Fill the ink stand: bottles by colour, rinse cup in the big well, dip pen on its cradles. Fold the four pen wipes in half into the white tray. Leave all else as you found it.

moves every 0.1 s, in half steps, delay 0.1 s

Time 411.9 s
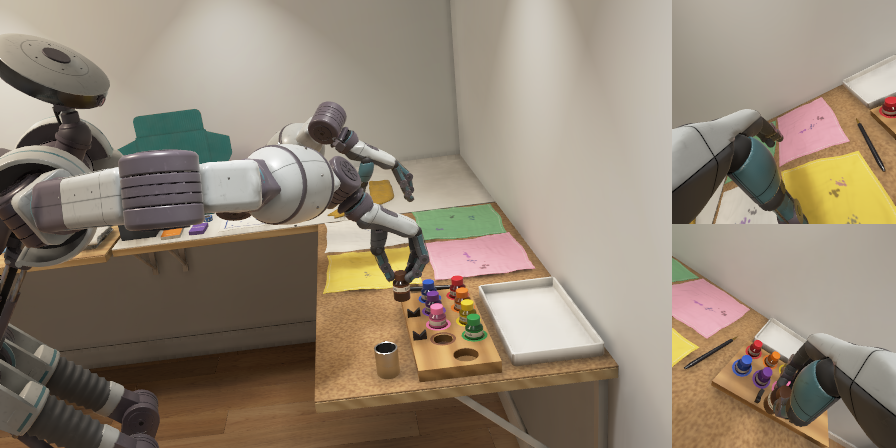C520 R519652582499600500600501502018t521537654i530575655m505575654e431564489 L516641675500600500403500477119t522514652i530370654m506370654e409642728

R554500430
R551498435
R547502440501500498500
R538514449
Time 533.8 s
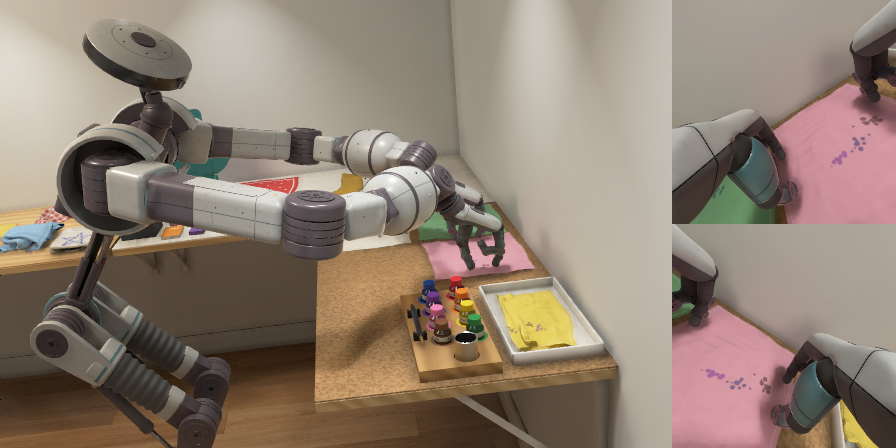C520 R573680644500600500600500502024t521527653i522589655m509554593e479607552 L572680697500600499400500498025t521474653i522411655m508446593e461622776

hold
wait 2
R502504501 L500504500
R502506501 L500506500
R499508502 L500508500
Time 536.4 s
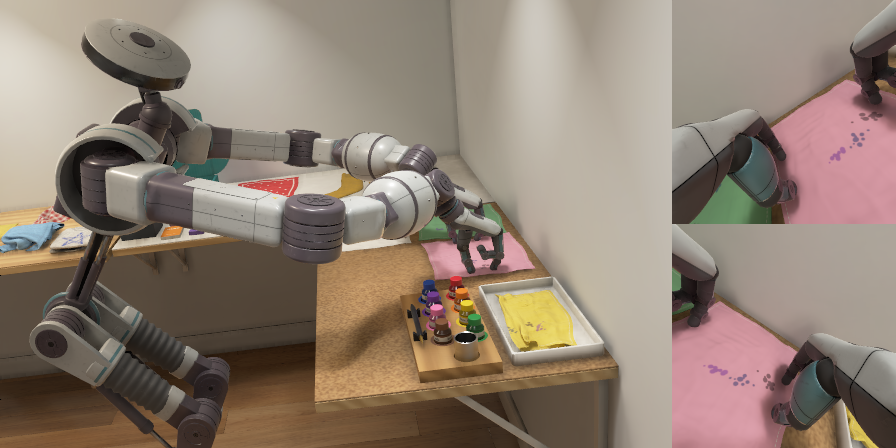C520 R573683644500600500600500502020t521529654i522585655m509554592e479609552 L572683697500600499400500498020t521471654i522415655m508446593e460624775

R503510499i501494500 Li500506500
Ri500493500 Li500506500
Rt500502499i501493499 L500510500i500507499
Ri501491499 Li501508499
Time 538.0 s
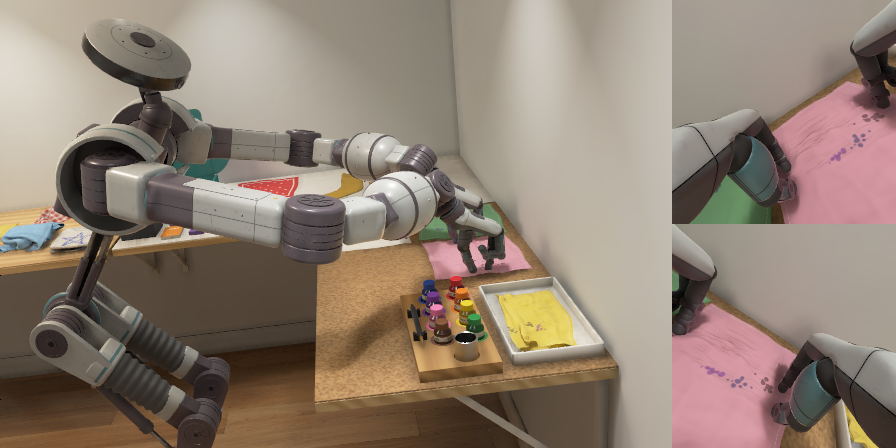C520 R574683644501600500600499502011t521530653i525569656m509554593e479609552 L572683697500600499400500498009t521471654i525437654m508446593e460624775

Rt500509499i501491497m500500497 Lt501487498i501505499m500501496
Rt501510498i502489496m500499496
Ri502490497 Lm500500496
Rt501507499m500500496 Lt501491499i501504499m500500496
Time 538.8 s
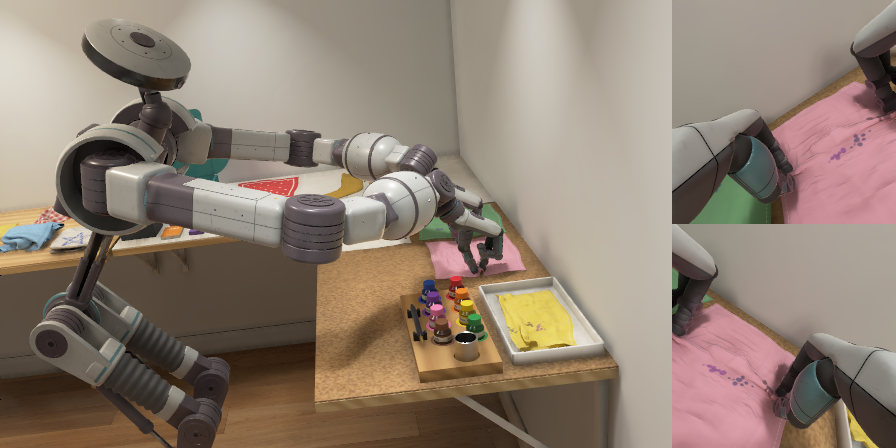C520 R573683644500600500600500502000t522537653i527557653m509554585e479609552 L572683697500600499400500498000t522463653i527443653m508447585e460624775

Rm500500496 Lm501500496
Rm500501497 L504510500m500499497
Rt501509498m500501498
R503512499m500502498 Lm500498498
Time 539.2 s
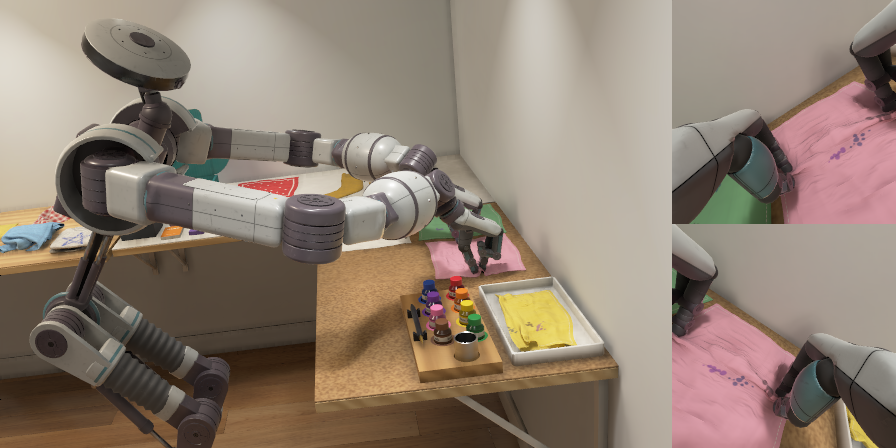C520 R573683644500600500600500502000t521537653i527557653m509554581e479609553 L572683697500600499400500498000t522462653i527442653m509446581e460624775

Rt501509498
Lt501490498
R503510499 L503508499
hold
hold
L504510502t501490498
hold
R503512499
L504508500
hold
R503510499 L504510500
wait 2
L504508502
R503512499
hold
L504510502
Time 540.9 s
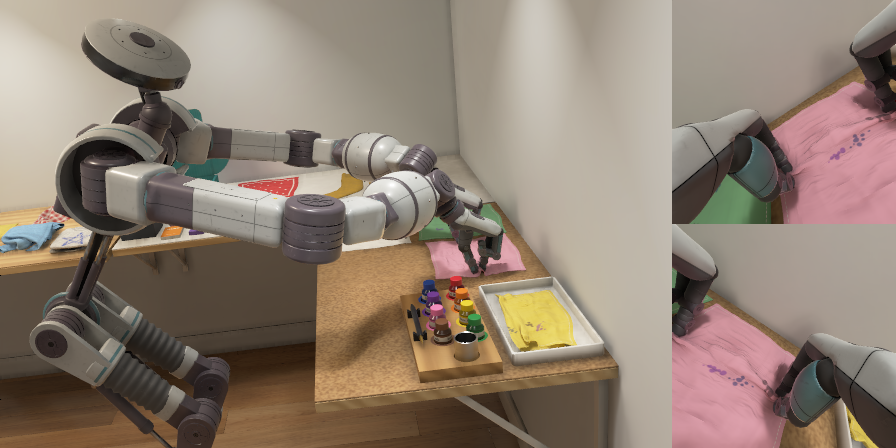C520 R573683644500600500600500502000t521537653i527557653m509556579e479609552 L572683697500600499400500498000t521462653i527442653m509444578e460624775

R503510499
hold
hold
R503512499
L504508502
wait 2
R503508499t501514496i501491496 L504506502t501485496i501510496m500500501
R503504499t502517496i502488495 L504502502t502482495i502513494
R503500499 L504496502
R500494500t501517495 L502492501
R500486500t502517495 L501484498m500500499
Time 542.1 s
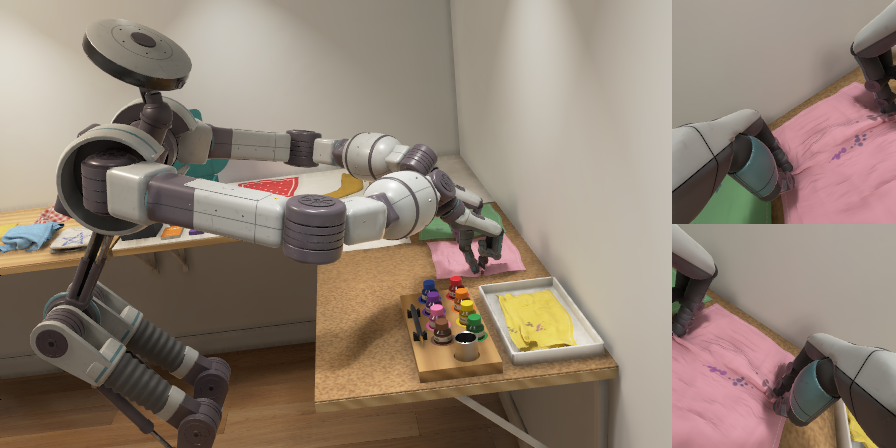C520 R573683644499600500600501502000t521540653i532554652m509556579e479609552 L572682697500600499400500498000t522461653i528442653m509444579e460624775

R500480500i496492496 L500480500
R500476500t503514496 L500476500
R500474500 L500476500
R501470498i498490495 L500472500
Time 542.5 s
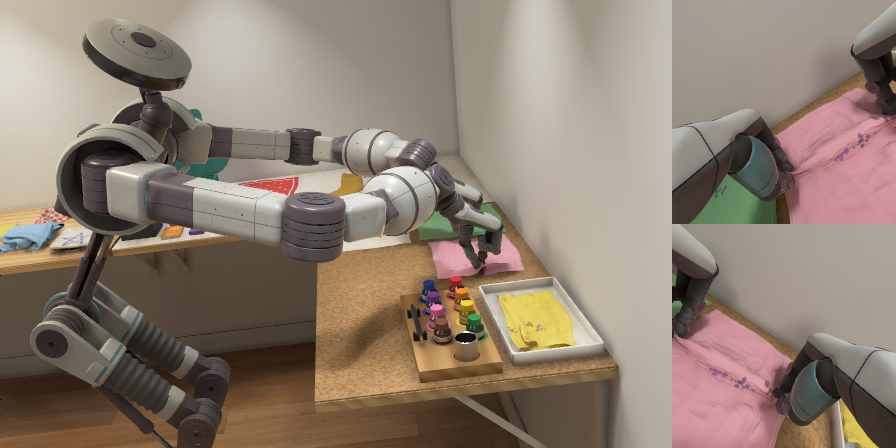C520 R573679644500600500600500502000t518541652i530555652m509556579e479608552 L572678697500600499400500498000t522460653i528442653m509444578e461623776

R501468498i499489495e502480496 L500470500
R500466500e502478496 L500466500
R498464499e502480496 L499464502
R500464500e500482496 L499464502
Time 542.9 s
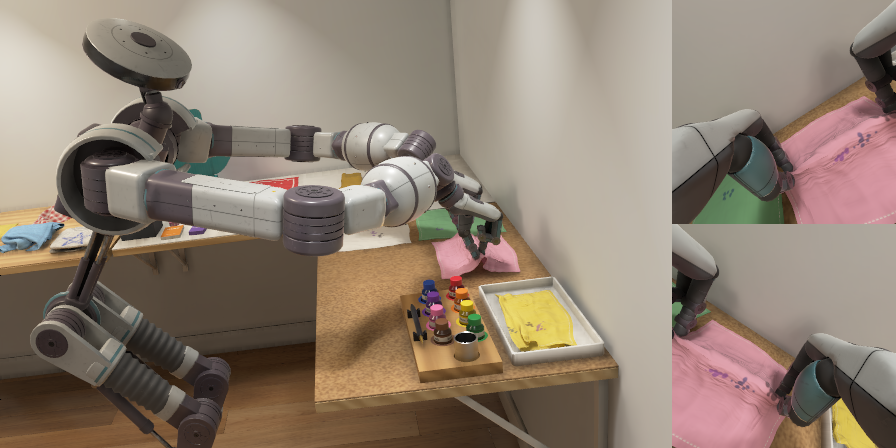C520 R573672644500600500600500502000t516541652i527556652m509556579e479605551 L572672697500600499400500498000t522460653i528442653m509444578e461620776

R501464498e500482496 L500466500
R500466500e500480496 L500466500
R498466499 L500466500
R500464500 L500464500
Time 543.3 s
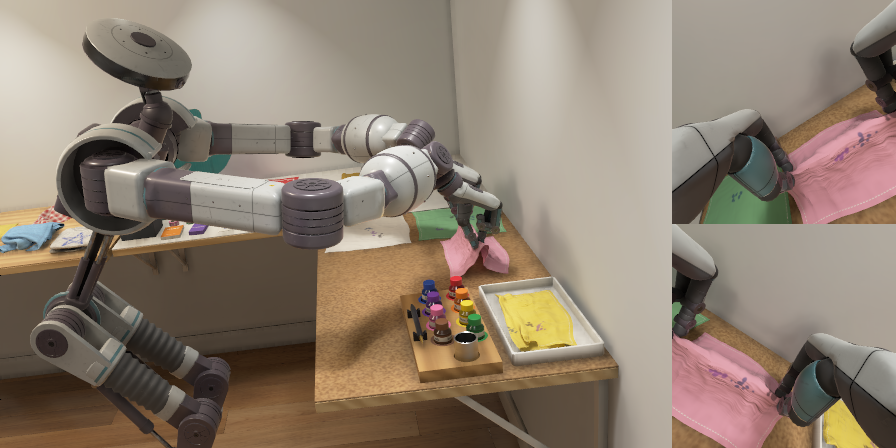C520 R573665644500600500600500502000t516541652i527556652m509556579e479601550 L572665697500600499400500498000t522460653i528442653m509444578e462617777

R500464500 L500464500e505478502
R500466500 L500466500
R500466500 L500468500
R501468498 L500472500
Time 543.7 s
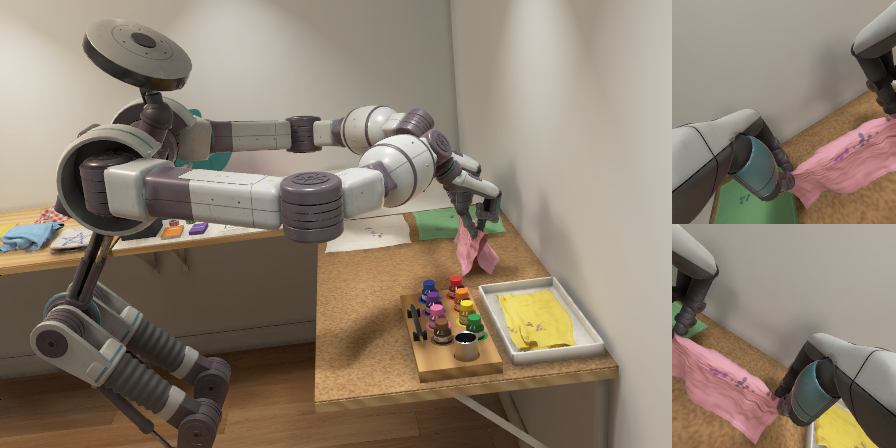C520 R573658644500600500600500502000t516541652i527556652m509556579e479598550 L572657697500600499400500498000t522460653i528442653m509444578e463613777

R501472498 L500474500
R500478500 L500476500
R500480500 L500478500
R500484500e500488500 L500482500
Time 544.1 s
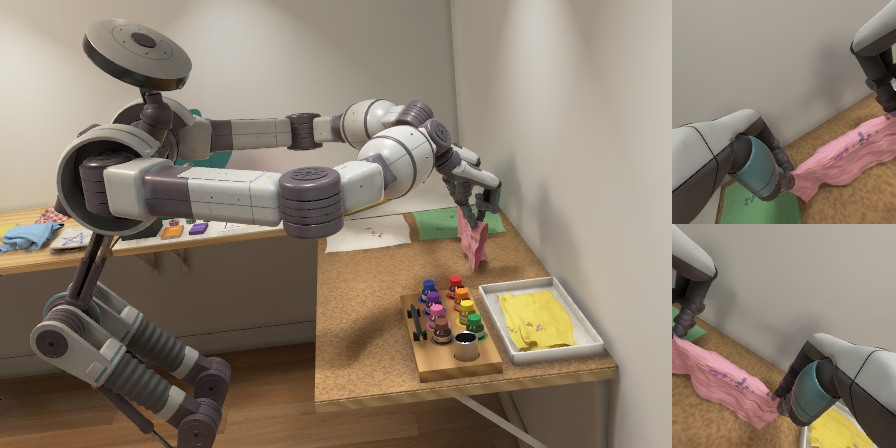C520 R573652644500600500600500502000t516541652i527556652m509556579e479595550 L572652697500600499400500498000t522460653i528442653m509444578e463611777

R500484500e500488500 L500486500
R500488500e499488497 L500488500
R500492500 L499492502
hold
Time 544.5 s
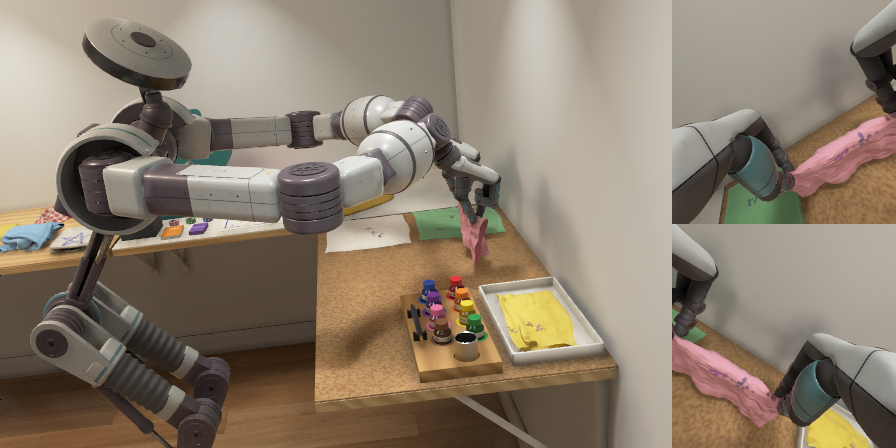C520 R573649644500600500600500502000t516541652i527556652m509556579e479593550 L572649697500600499400500498000t522460653i528442653m509444578e463610777

hold
hold
hold
hold
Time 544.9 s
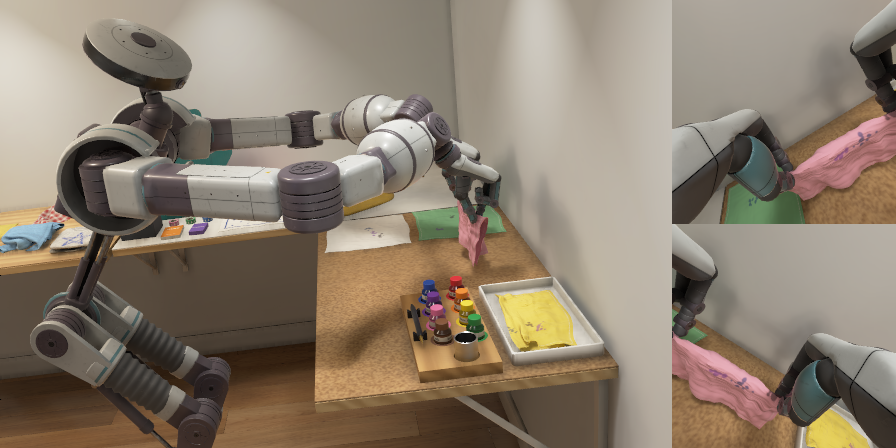C520 R573649644500600500600500502000t516541652i527556652m509556579e480593550 L572649697500600499400500498000t522460653i528442653m509444578e463610777

hold
hold
hold
hold
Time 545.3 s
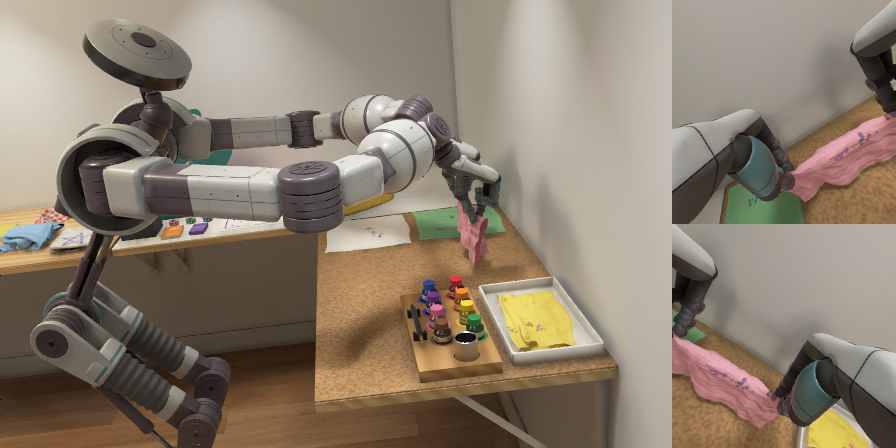C520 R573649644500600500600500502000t516541652i527556652m509556579e480593550 L572649697500600499400500498000t522460653i528442653m509444578e463610777

hold
hold
hold
hold
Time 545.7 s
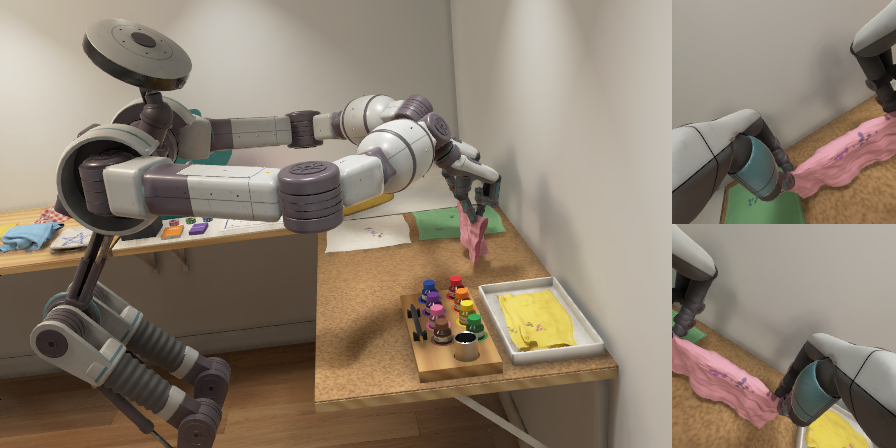C520 R573649644500600500600500502000t516541652i527556652m509556579e480593550 L572649697500600499400500498000t522460653i528442653m509444578e463610777

hold
hold
hold
hold
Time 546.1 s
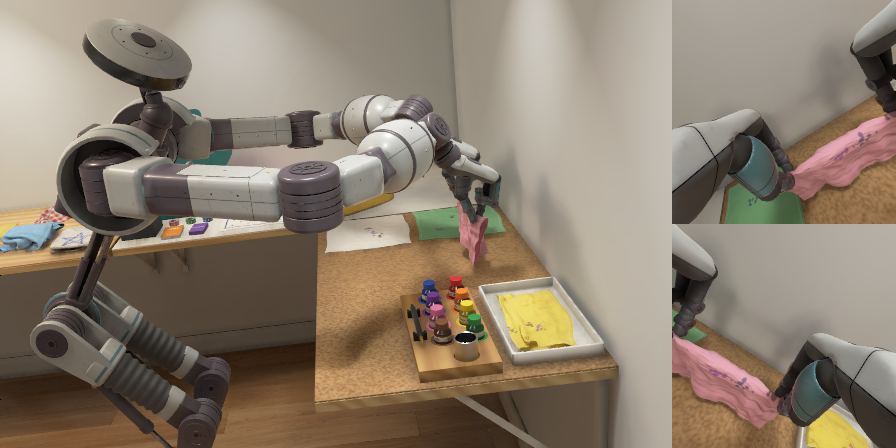C520 R573649644500600500600500502000t516541652i527556652m509556579e480593550 L572649697500600499400500498000t522460653i528442653m509444578e463610777

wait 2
R500498496501500498500 L502498496501500498500
R501494492 L504496491
R505490485500500496500 L505492485500502496500
R506486481501500494500 L506488481501500492500
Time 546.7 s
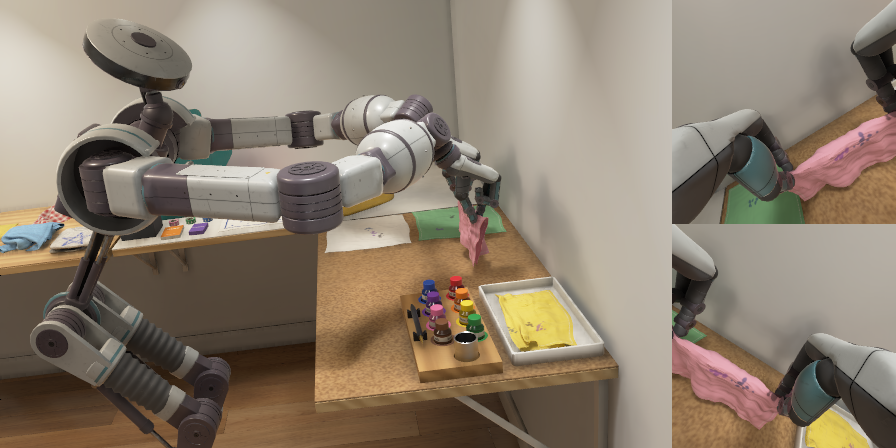C520 R574649643500600500600500502000t516541652i527556652m509556579e479593549 L573648696501600500400501498000t522460653i528442653m509444578e464610777

R507484475500500489500 L506484476502500490500
R510482467500500489500 L510482469500500489500
R512482459501500487500 L511480461501500487500e512496483
R512482453501500487500 L512482453501500487500e517494477
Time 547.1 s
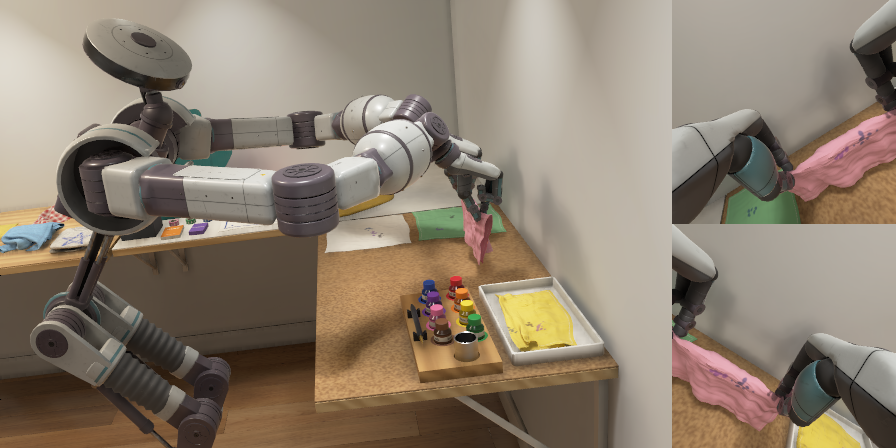C520 R575645639507600500600493502000t516541652i527556652m509556579e477592544 L574645691507600500400507498000t522460653i528442653m509444578e465610775

R514486445500500485500 L516484446502500486500e519498471
R517490438500500485500 L517490438500500485500e523504464
R518494431499500487500 L518496431499500487500
R520498426501500487500e469500453 L519500429499500487500
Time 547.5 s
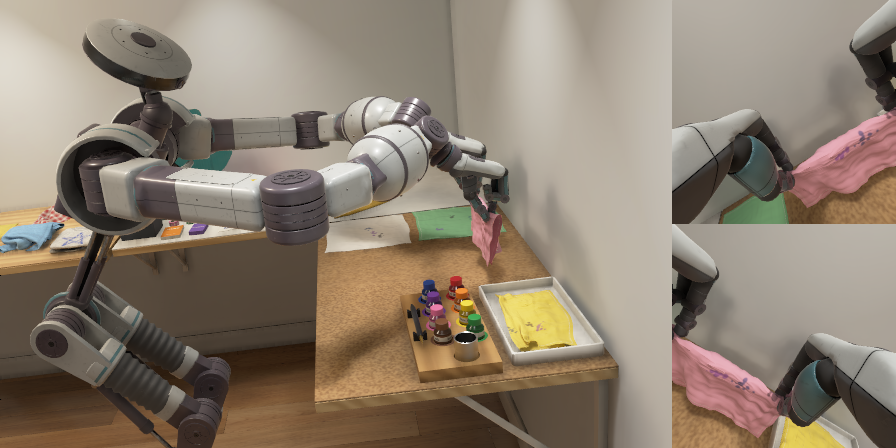C520 R579642628517599501599483502000t516541652i527556652m509556579e472593536 L578642680517599501401517498000t522460653i528442653m509444578e469609768

R518500425501500487500 L518502427501500487500
R518500427501500487500 L518502427501500487500
R518500427499500487500 L518500427499500487500e524506447
R520500426499500487500 L518500427499500487500e521504448
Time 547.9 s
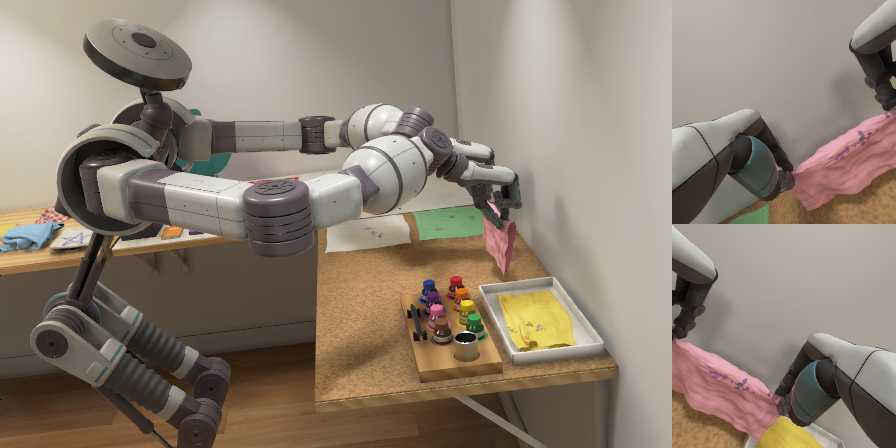C520 R582642615524597501597476501000t516540652i527555652m509556579e465594527 L581642667524597501403524498000t522460653i528442653m509444578e475612758

R518500425499500487500 L519500428502500486500e520508445
R518504427501500487500 L519502428502500486500e522508442
R518502425501500487500 L518502427499502487500e519508443
R520500426501500487500 L518500427499502487500e517508442
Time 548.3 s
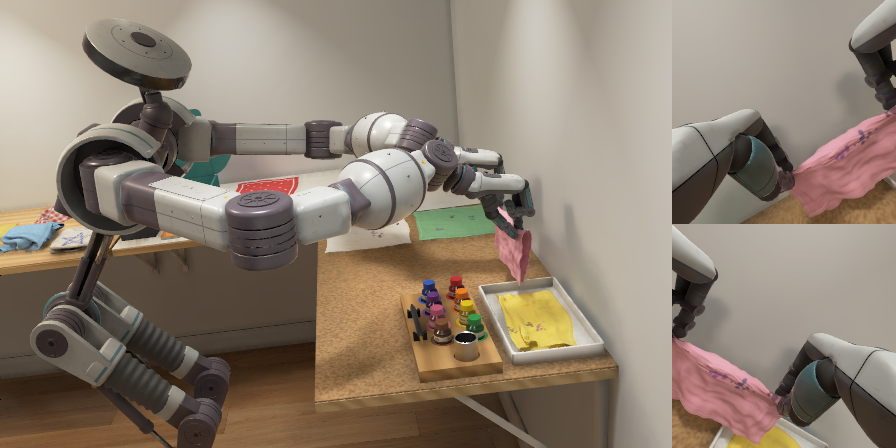C520 R587642598534594501594466502000t516540652i527555652m509556579e458596519 L586642650534594502406534498000t522460653i528442653m509444578e479613746

R519500428501500487500 L518502427499500487500e517508438
R518504427499500487500 L518502427501500487500e516508435
R518500425499500487500 L519500428501500487500e514506436
R518500427501500487500 L517502429499500487500e511506437
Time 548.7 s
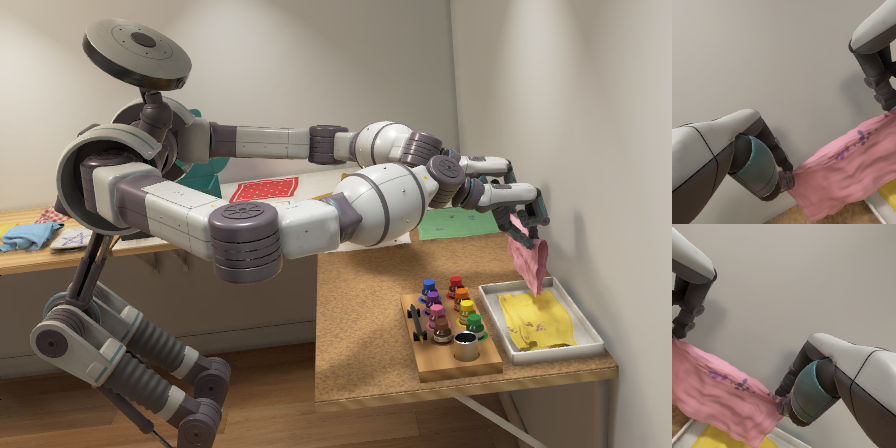C520 R591642583542591501591458502000t516540652i527555652m509556579e452597513 L590642635542591501409542499000t522460653i528442653m509444578e483614733

R519502429501500487500 L517502433499500487500e510506439
R518504436500500489500 L517502438501500487500e507506440
R518504440500502489500 L517504442500500489500e507504442
R516502446500502491500 L516504446500500491500
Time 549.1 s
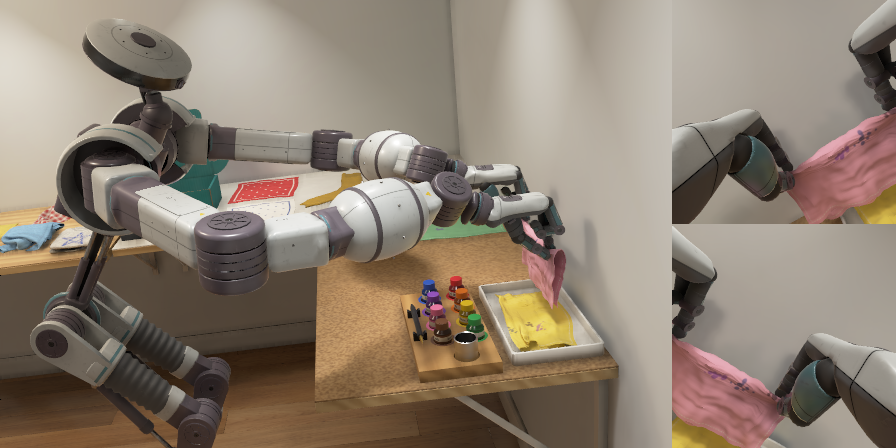C520 R595642568549587501587451501000t516540652i527555652m509556579e447599508 L594642621550587502413550499000t522460653i528442653m509444578e485615720

R513506451499500493500 L515504452499500493500
R514504454501500494500 L513506456501500494500
R514506458501500494500 L513508462501500494500
R514510465501500494500 L511512466501500494500
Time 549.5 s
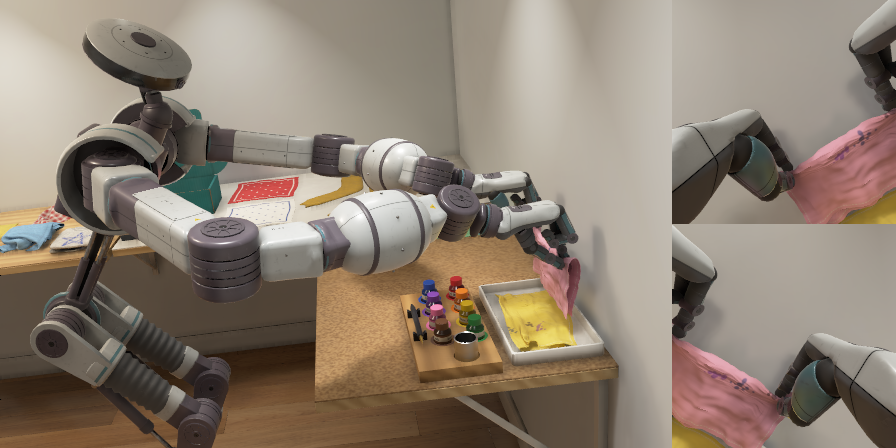C520 R598643558554584501584446501000t516540652i527555652m509556579e444601507 L598643611554584502416554499000t522460653i528442653m509444578e486616709

R511514470e496506498 L512514473e499500469
R510514478500500496500e500504500 L512516479500500496500
R509514484e501510503 L509514484
R507516490e503512503 L506516492
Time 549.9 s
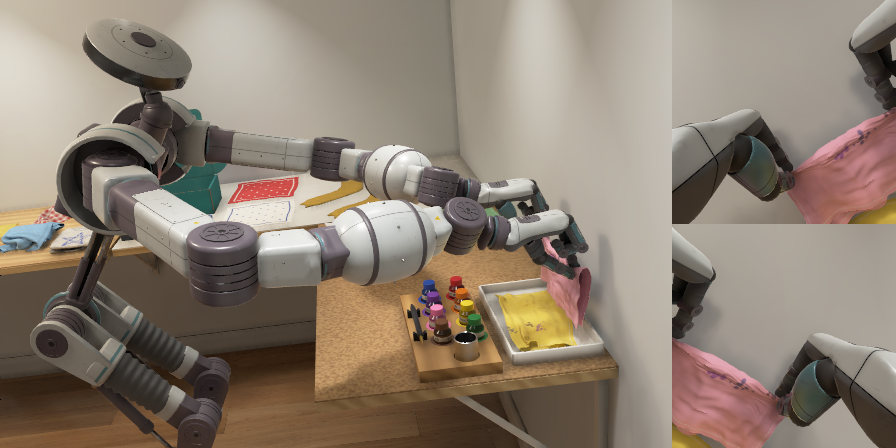C520 R601645552556583502583444501000t516540652i527555652m509556579e444603506 L600645604557582502418557499000t522460653i528442653m509444578e486616702

R505512494e501508503 L505512494
R504510495e501506503 L503512497
Re501506503
R501502498
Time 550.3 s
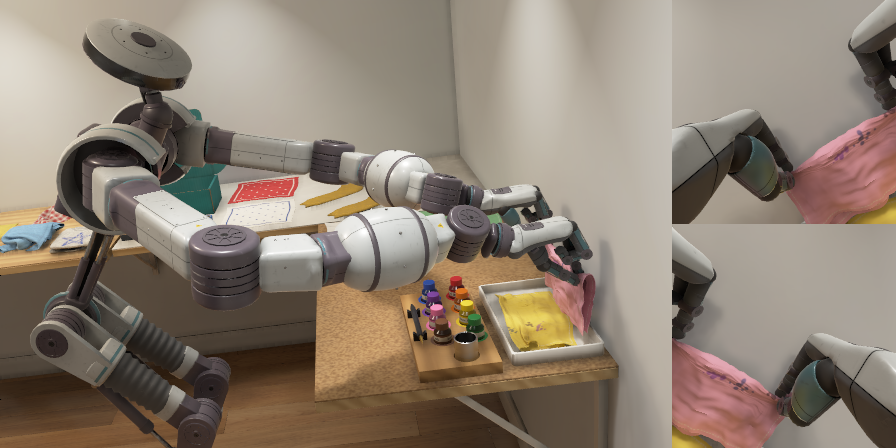C520 R602648550557582501582443501000t516540652i527555652m509556579e444605507 L601648603557582502418557499000t522460653i528442653m509444578e485617699

L500500500
hold
hold
hold
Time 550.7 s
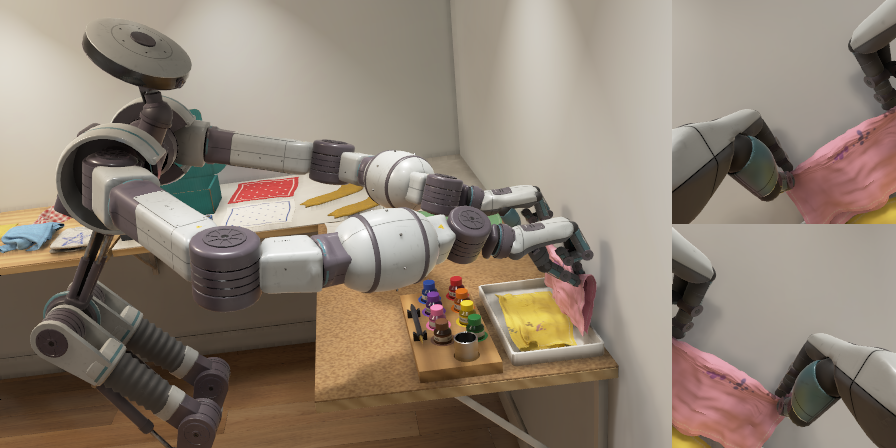C520 R602648550557582501582443501000t516540652i527555652m509556579e444605507 L601648602557582502418557499000t522460653i528442653m509444578e485617699

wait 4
R498504499 L497504501
R498508499 L497508501
R497512501 L496514500
R496516500501500498500 L496516500
R491522500e493512497 L491520500
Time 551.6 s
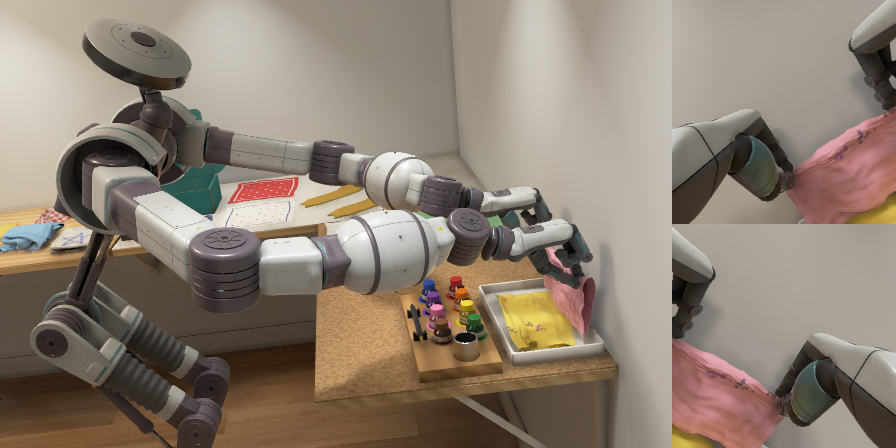C520 R602649550557582501582443501000t516540652i527555652m509556579e444606507 L601649603557582502418557499000t522460653i528442653m509444578e485618699

R489524500500500500500e494506495 L488522501
R485524500499500502500 L484524502499500502500
R480526500500500504500 L482526501498500504500
R478524499499500506500 L480524500498500505500
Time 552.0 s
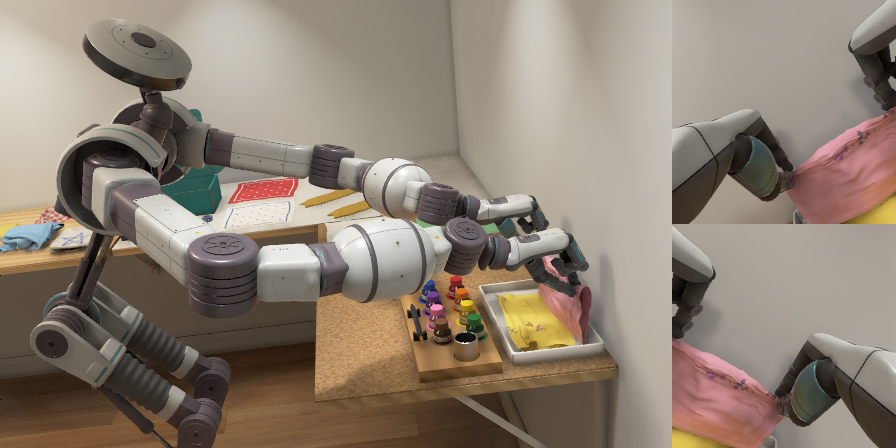C520 R600653550557582501582443501000t516540652i527555652m509556579e442608506 L599653603557582502418557499000t522460653i528442653m509444578e484622701

R478524499499500506500 L477524498499500506500
R478522499499500506500 L478522501501500507500e498504510
R477522498500500509500 L478522501500500509500e499502508
R478522499500500511500 L478522501500500511500e499504508
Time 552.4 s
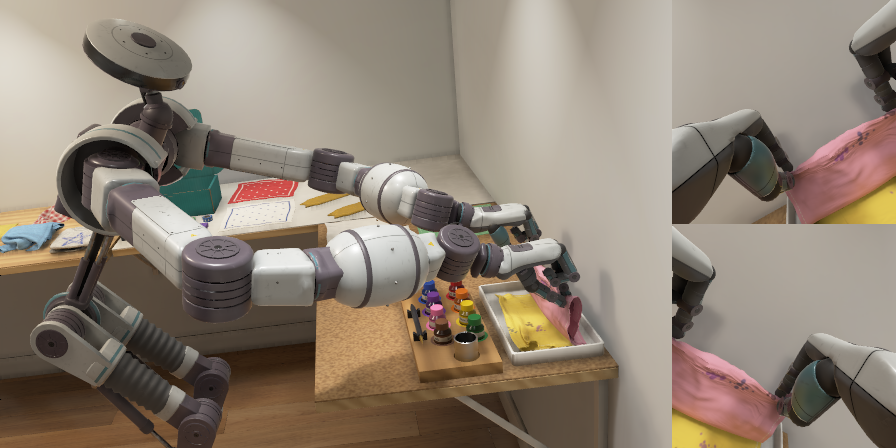C520 R596659550554584501584446501000t516540652i527555652m509556579e440608504 L595658602554584501416554498000t522460653i528442653m509444578e483624702

R478522499499500513500 L477524498499500513500
R478524501501500513500 L478524499501500513500
R478520499500500515500 L478522499500500515500
R478522499500500515500 L478520499500502515500
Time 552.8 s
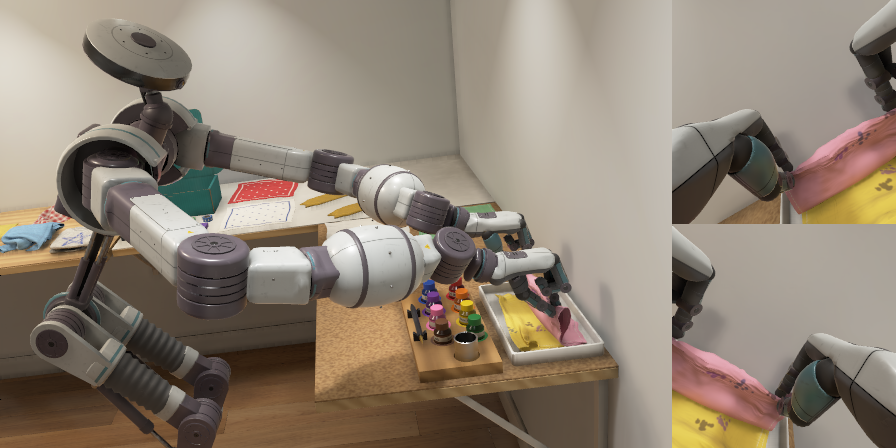C520 R590664550547588501588453501000t516540652i527555652m509556579e439606503 L589664602547588501412547498000t522460653i528442653m509444578e483626703

R480520500500500515500 L480520500500502515500
R480522500500500515500 L479522502500500515500
R480522500499498517500 L480524500500500515500
R478524499499498517500 L480524500502500516500
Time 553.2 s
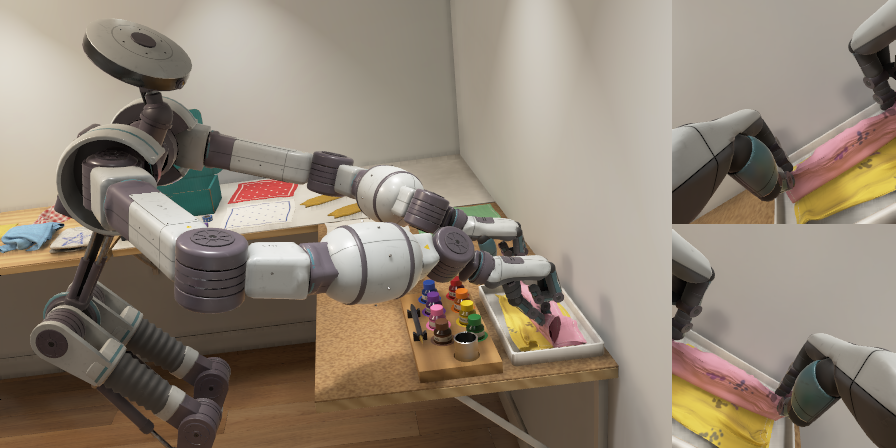C520 R585669550537593501593463501000t516540652i527555652m509556579e439603503 L584669602537593500407537499000t522460653i528442653m509444578e483627704

R481522498499500517500 L480522500501500518500e500498496
R481524498500500515500 L480522500499500517500e501498498
R483520499500500515500 L482520501500500515500
R485518500501500513500 L483520499501500513500
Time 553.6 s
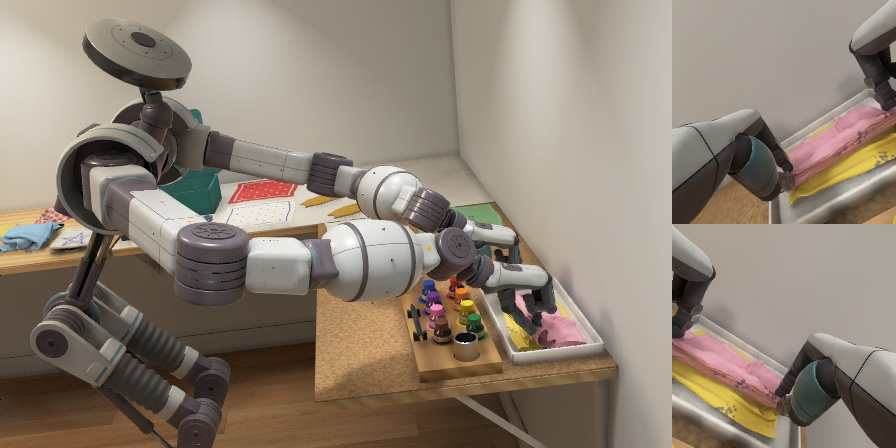C520 R581674550526596501596474501000t516540652i527555652m509556579e440601503 L580673602526597500403526499000t522460653i528442653m509444578e482628703

R487514501499500513500 L486516498500500511500
R487516501500500511500e505490502 L489514500500500511500
R491512500500500509500 L490512502500500509500
R494508499499500506500 L493508501499500506500
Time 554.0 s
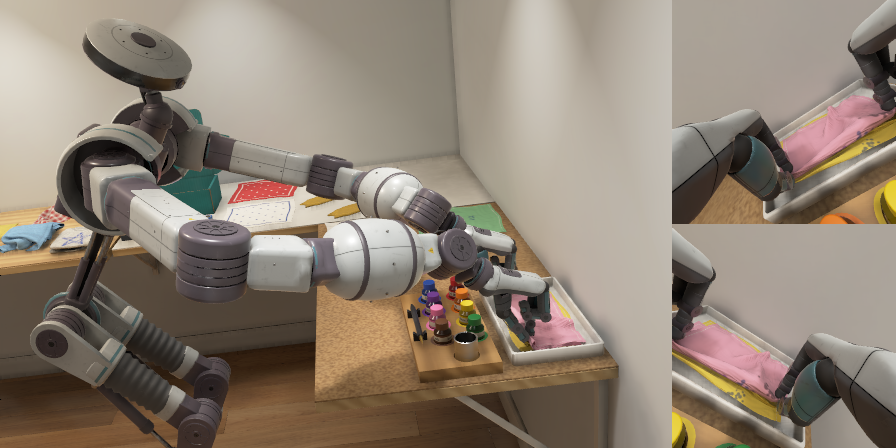C520 R578677549519598500598481501000t516540652i527555652m509556579e441599503 L577677602519598500402519499000t522460653i528442653m509444578e482629703

R494506499 L494506499500500504500
R496504500499500502500
L500500500
hold
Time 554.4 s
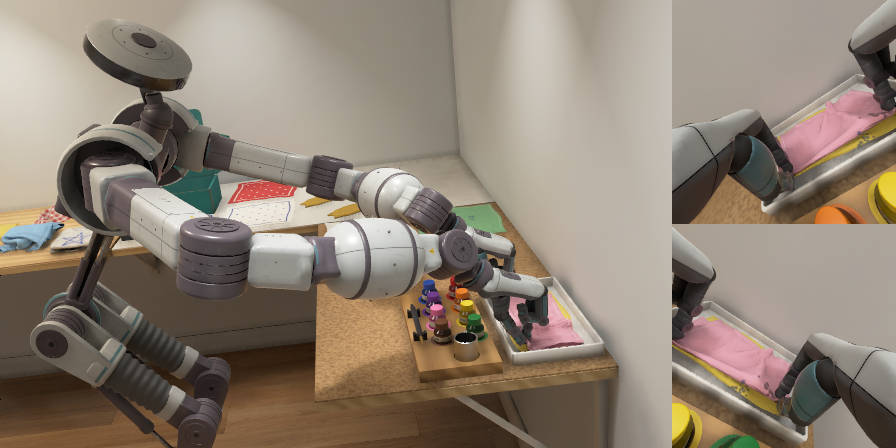C520 R576679549515599500599485501000t516540652i527555652m509556579e441599504 L575679602514599500401514499000t522460653i528442653m509444578e482629702

hold
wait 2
Rt506511497i500497498m500499503 Lt500488496i499506497m500501503
Rt506503500i497514503m500500507 Lt500496499i497491501m500502509
Rt505498501i496521503m500499513 Lt500501500i496479503m499501509
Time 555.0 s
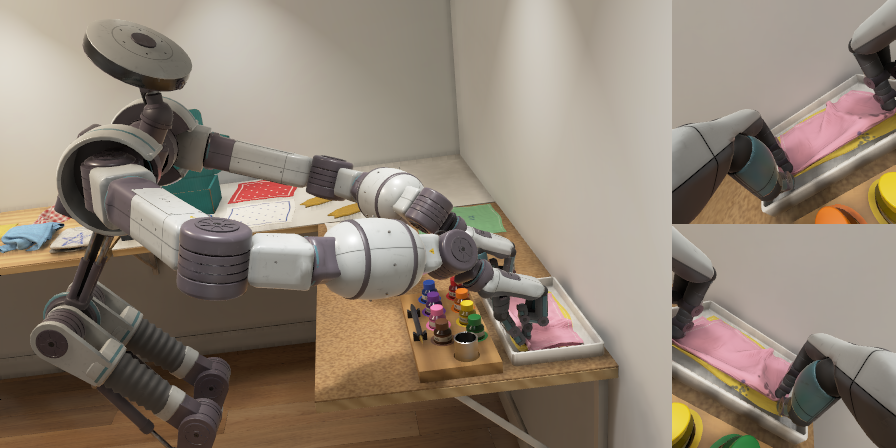C520 R576679550515599500599485501000t516540652i527555652m509556579e441599504 L575679602514599500401514499000t522460653i528442653m509444578e482629702

Rt505496502i496521502 Lt500503501i496479502m499500508
Ri498514500 Li498486501m499500507
Ri499505500m500500502 Li499497499m500501504
Rt500499500i500501500m500500501 Lt500501500m500500503
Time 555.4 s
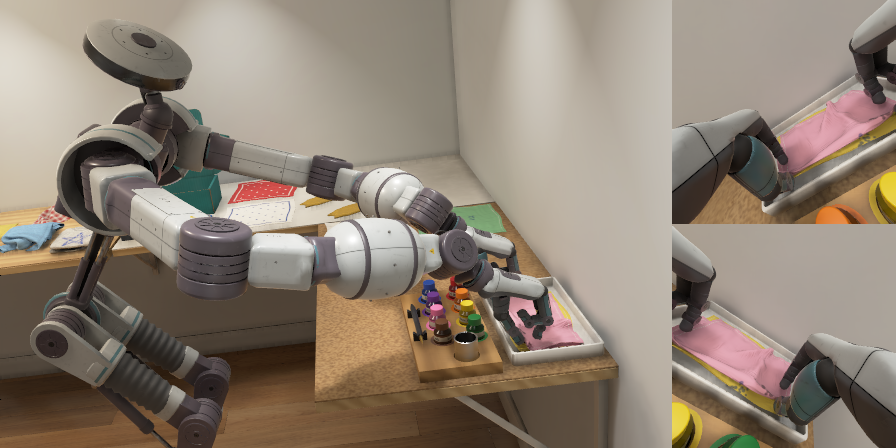C520 R576679549515599500599485501007t521538653i523578655m509554592e441599504 L575679602514599500401514499008t521461653i523421655m508446590e482629702

hold
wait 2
R500494500 L500496500
R500488500 L498490499
R500480500 L498480499
